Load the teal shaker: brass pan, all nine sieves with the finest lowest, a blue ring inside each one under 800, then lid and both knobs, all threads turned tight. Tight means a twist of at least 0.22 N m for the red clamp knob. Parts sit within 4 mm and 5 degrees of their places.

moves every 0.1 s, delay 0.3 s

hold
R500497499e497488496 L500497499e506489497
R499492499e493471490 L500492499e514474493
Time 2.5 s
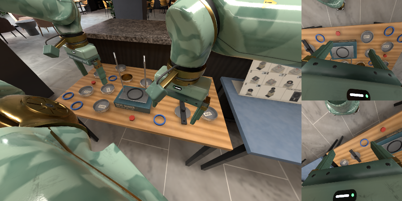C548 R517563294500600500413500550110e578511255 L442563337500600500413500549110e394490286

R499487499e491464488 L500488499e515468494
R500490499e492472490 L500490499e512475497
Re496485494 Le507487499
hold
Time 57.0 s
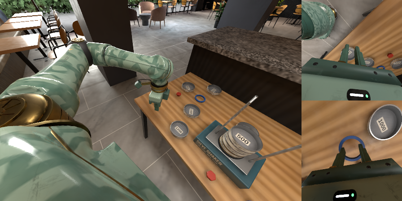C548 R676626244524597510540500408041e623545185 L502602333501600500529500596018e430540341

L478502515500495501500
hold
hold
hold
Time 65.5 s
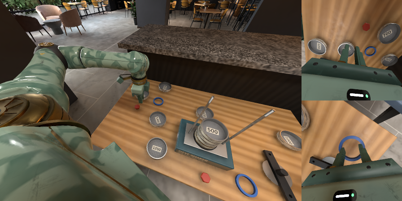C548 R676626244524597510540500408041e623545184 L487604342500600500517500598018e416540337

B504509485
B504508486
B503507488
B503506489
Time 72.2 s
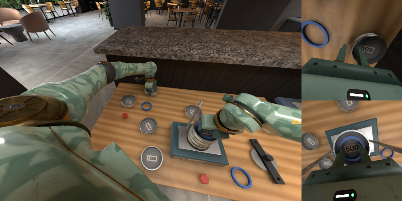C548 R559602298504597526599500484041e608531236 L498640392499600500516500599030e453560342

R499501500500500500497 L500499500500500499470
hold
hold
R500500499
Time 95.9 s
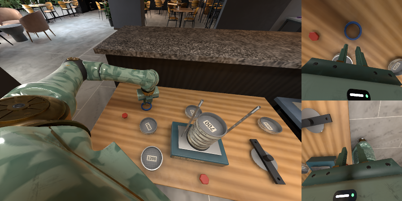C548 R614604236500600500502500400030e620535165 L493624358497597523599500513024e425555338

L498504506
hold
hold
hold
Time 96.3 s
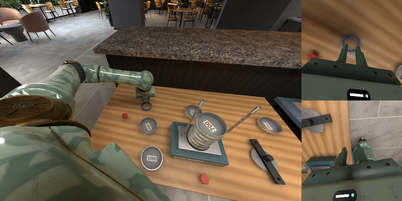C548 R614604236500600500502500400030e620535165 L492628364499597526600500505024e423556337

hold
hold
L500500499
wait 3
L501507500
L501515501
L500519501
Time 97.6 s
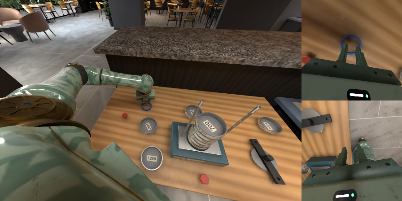C548 R614604236500600500502500400030e620535165 L492635364499597526600500506024e425559337

L500516501
L500510500
L500503500500500500520
L499500500500500500500
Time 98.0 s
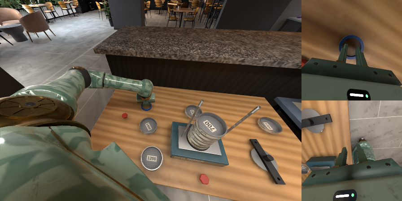C548 R614604236500600500502500400030e620535165 L492643364499597526600500505024e427563336

hold
hold
L500496499
L500482498
L502467495
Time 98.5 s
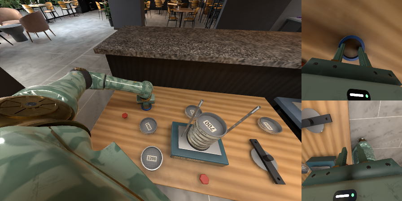C548 R614604236500600500502500400030e620535165 L492643364499597526600500505040e427563336

L508461482500501500500
L513463467
L517467457500501500500
L519470454500501500500
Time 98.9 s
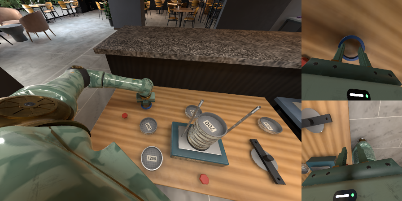C548 R614604236500600500502500400030e620535165 L493632361499597526600500505040e425559337

L519471452
L519471452499502501500e528492510
L520471452e534489511
L520471452
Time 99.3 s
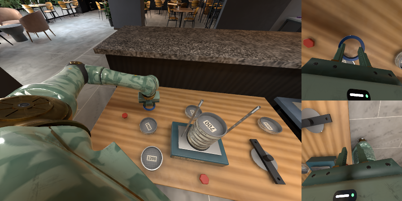C548 R614604236500600500502500400030e620535165 L500621346500596526600499504040e430557339

L519471451500501500500
L519472451500502500500
L519472452
L520471452499501501500
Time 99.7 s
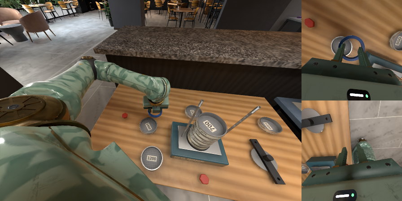C548 R614604236500600500502500400030e620535165 L509608323500596526600499502040e445552343

L519471452499501501500
L519471452499502501500
L523471455
L530471459e553469476
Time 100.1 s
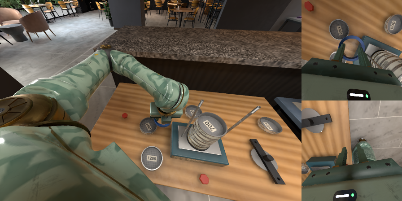C548 R614604236500600500502500400030e620535165 L516597307500596526600500500040e469539343

L539472468499501500500e546476474
L546474477e539483475
L550479490499502499500e530494480
L551486502500504499500
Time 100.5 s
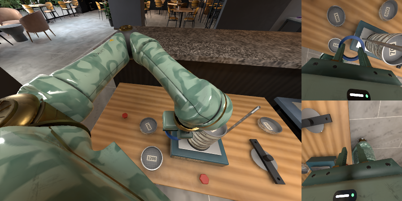C548 R614604236500600500502500400030e620535166 L530584288500596526600500498040e490526334

L545497516500506499500
L539505525500508499500
L529510528500508499500
L521510525500506499500
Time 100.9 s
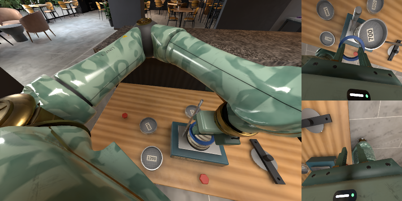C548 R614604236500600500502500400030e620535165 L550578288501597526600501494040e500526328

L512506515500504499500
L504502506
L500500501
hold
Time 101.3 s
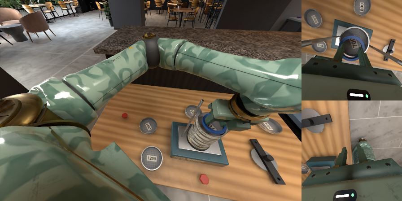C548 R614604236500600500502500400030e620535165 L559582298503597525599500485040e500534329

L500501500
L500507501
L500514502e500515500
L500516502e500517500
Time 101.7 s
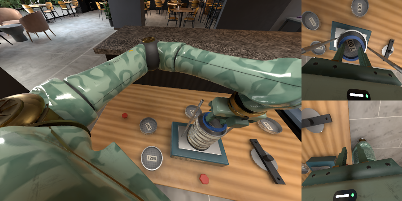C548 R614604236500600500502500400030e620535165 L559582298504597525599500484040e500535329

L500514501e500514500
L500512500e500510500
L500510499e500509499
L499506499
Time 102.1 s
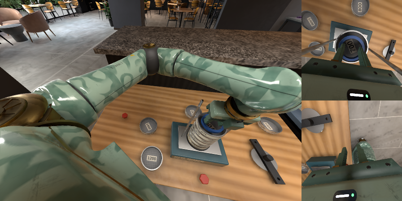C548 R614604236500600500502500400030e620535165 L559588299504597525599500484040e500541329

hold
L499501500
hold
L500501500500500500497
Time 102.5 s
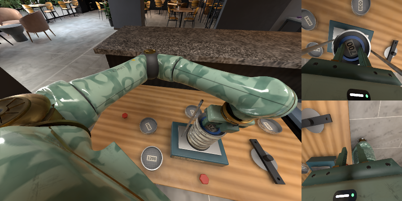C548 R614604236500600500502500400030e620535165 L559591299504597525599500484040e500543329

hold
L500501500500500500490
hold
L500500500500500500509
hold
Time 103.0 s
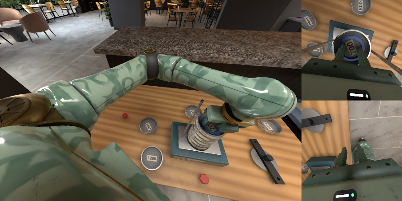C548 R614604236500600500502500400030e620535165 L559591299504597525599500484029e500543329

hold
hold
L499497500500500500490
L499486500500500500490
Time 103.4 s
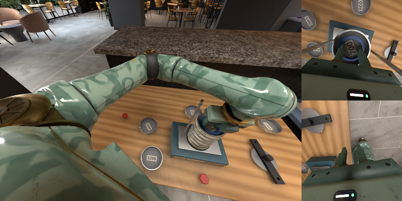C548 R614604236500600500502500400030e620535165 L559591299504597525599500484038e500543329

L498474499
L490472493500499500500
L480478486500497500500
L466491481499495500500
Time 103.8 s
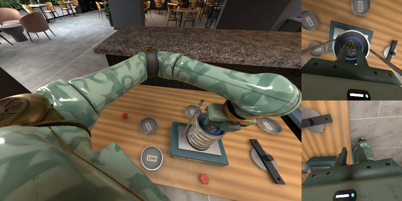C548 R614604236500600500502500400030e620535165 L559585298504597525599500484028e500539329

L455502480498493500500e485488509
L447509487497489500503e477494514
L443512496496485501500e470497517
L444513506496483501500e462500520
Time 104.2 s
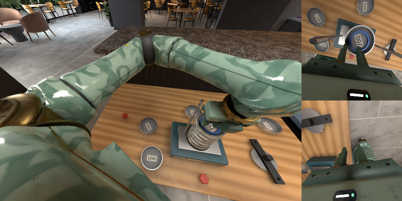C548 R614604236500600500502500400030e620535166 L547581292503597525600499491028e496530332

L447516514496482501500e455506521
L459519526496483501500e450516520
L472523536496484501500
L488524544497486500500
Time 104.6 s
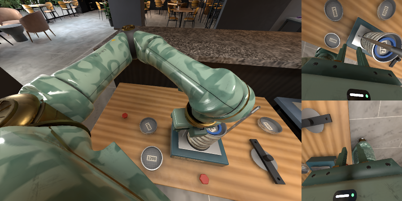C548 R614604236500600500502500400030e620535165 L525587293499598520599498513031e481530339

L500524549498487499500
L509525549498488499500
L516525546498487499500
L524526541498485499500
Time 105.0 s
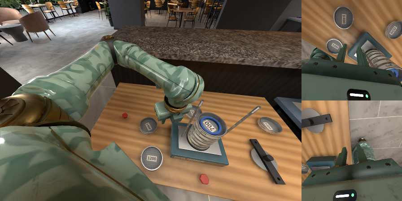C548 R614604236500600500502500400030e620535165 L518598313495599514593499536031e461540344

L533527535498483498500
L541526526498482497500
L546525518498482496500
L549523512498482496500
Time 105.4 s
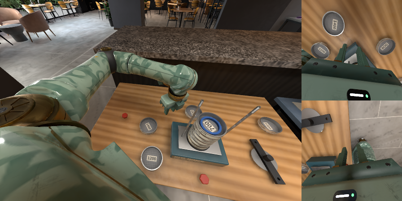C548 R614604236500600500502500400030e620535165 L527607328494599509585500553031e461549344

L552523509497481496500
L552522508497481496500
L550522507498482496500
L543518505498484496500
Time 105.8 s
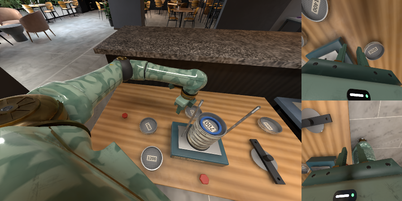C548 R614604236500600500502500400030e620535165 L547618334496600504568500573031e477556339

L533514503499488497500
L519507501500493498500
hold
L502499499
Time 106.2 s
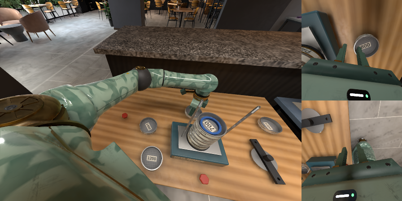C548 R614604236500600500502500400030e620535165 L563625337498600500550501587031e493560330

hold
hold
L501509500
L500519501
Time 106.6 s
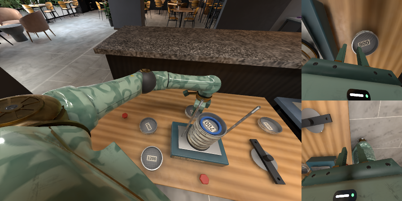C548 R614604236500600500502500400030e620535165 L565626337499600500548500588031e495561329

L500524500
L501523501
L500522500
L500519500
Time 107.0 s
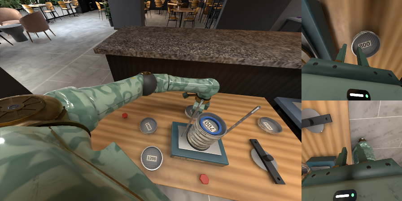C548 R614604236500600500502500400030e620535165 L566632338499600500548500588031e496564327

L500513500
hold
hold
L500499500500500499469
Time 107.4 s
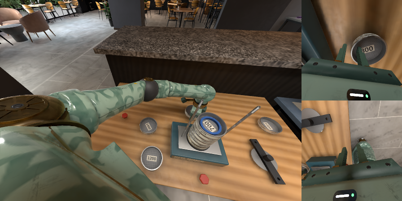C548 R614604236500600500502500400030e620535165 L566641338499600500548500588031e497568324

hold
hold
hold
L499498499
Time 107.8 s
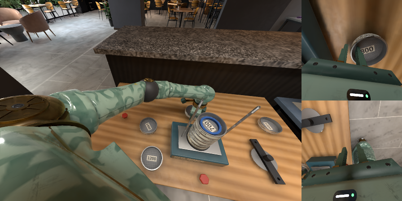C548 R614604236500600500502500400030e620535165 L566641338500600500548500588002e497568324

L499489499
L499479500
L500470500
L500466500
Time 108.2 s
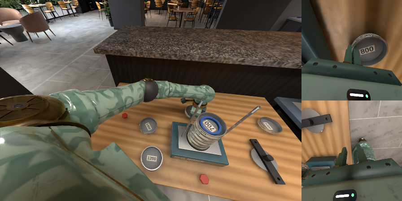C548 R614604236500600500502500400030e620535165 L566639338500600500548500587002e496567325

L500470500
L499478500
L500488500
hold
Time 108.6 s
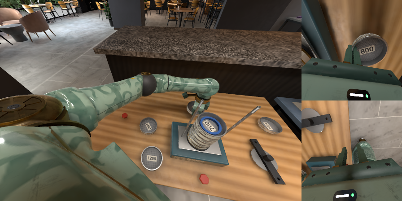C548 R614604236500600500502500400030e620535165 L566627338500600500548500588002e494562329

hold
hold
B500498502
B500492510
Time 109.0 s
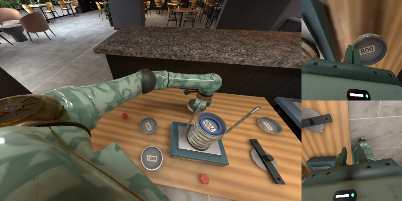C548 R614604236500600500502500400030e620535165 L566624338500600500548500588002e495560329

B500482521
L500499499 B499472532
B499464542
B500457551
B501451559
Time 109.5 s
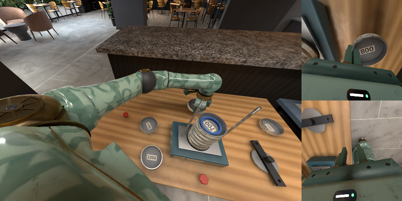C548 R614604236500600500502500400030e622535166 L566624338500600500548500588002e494560328

B501447562
B501444565
B501444566
B501445565
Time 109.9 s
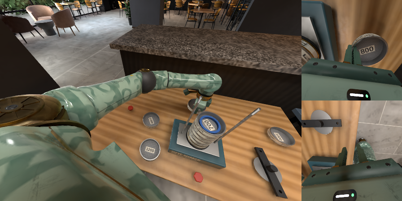C548 R614604236500600500502500400030e623535166 L566624338500600500548500588002e494561327

B500448561
B500452556
B500459548
B500468538
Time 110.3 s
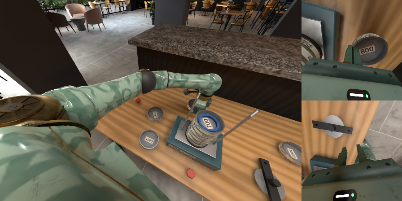C548 R614604236500600500502500400030e623535166 L566624338500600500548500588002e494561328

B500476529
B500486517
hold
hold
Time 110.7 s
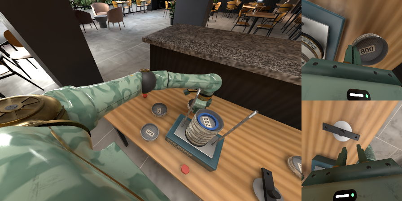C548 R614604236500600500502500400030e621535166 L566624338500600500548500588002e494561329

hold
hold
hold
hold
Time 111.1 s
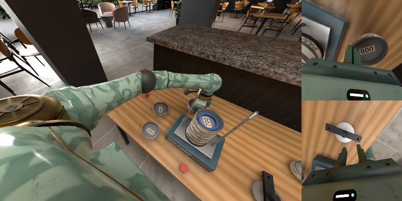C548 R614604236500600500502500400030e620535165 L566624338500600500548500588002e495561329

hold
R509504504500506500500 L488488502500501500500
R520508508500512500500 L475475504
R528511511500516500500 L464465506500502500500
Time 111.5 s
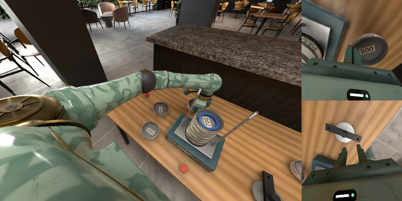C548 R614604236500600500502500400030e620535165 L566624338500600500548500588002e494561329

R531512513500518499500 L460463503500503500500
R533513513500520499500 L458461498500503500500
R534513513501520499500 L457462492500503501500
R535513514501520500500 L457463484500503501500
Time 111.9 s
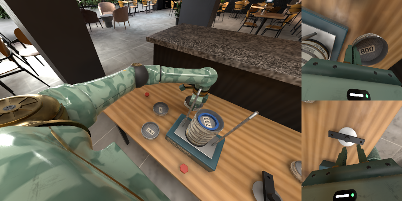C548 R623608240500600499484499401030e622537170 L555614339501600500550499587002e480555338

R534513514500520500500 L458466477500503501500
R534514514500521499500 L460469469499502501500
R534514514501521499500 L462472464499502501500
R535513513501520499500 L464475460499502501500
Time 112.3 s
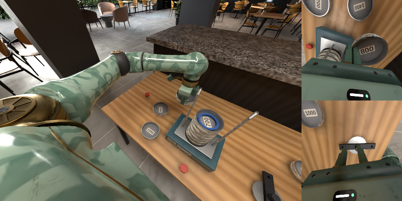C548 R639614246499600499454499411030e623539179 L537598334501600501554498584002e464546344

R535513513500520499500 L466476458500502501500
R534513514500520499500 L470477455500503501500
R533513514500519499500 L476477452499503501500
R528511512501516499500 L490481450499502501500
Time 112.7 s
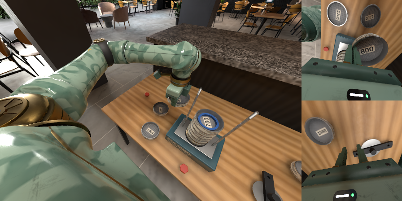C548 R651619251499600500433499426030e624543190 L524588320501600501556499583002e454537345

R522508509500513499500 L506484448499502501500
R513505505500507499500 L523489451499503501500
L535492458499503500500e559490485
L544495471e555498483
